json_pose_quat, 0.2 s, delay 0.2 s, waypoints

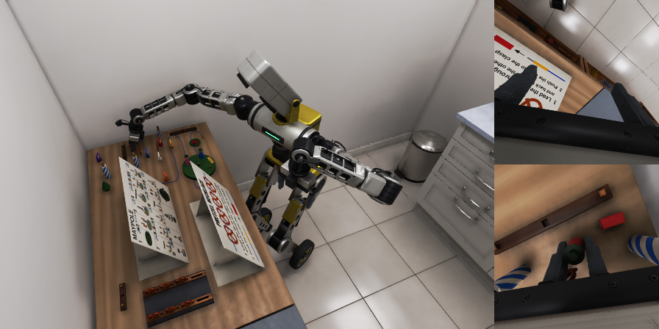R 441 -670 38, 27 -21 -94, -62 -78 0, 25. L 299 260 314, 0 0 -100, 0 100 0, 110. Base. Camera 889 607 1147, -50 -49 -72, -69 72 -1
{"right": {"position": [0.441, -0.670, 0.038], "rotation": [0.057, 0.930, -0.323, 0.164], "gripper": 0.025}, "left": {"position": [0.299, 0.260, 0.314], "rotation": [0.000, -0.001, 1.000, 0.000], "gripper": 0.110}, "base": [0.000, 0.000, 0.000]}

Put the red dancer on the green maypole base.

{"right": {"position": [0.444, -0.615, 0.106], "rotation": [-0.034, 0.946, -0.294, 0.132], "gripper": 0.000}, "left": {"position": [0.300, 0.259, 0.314]}}
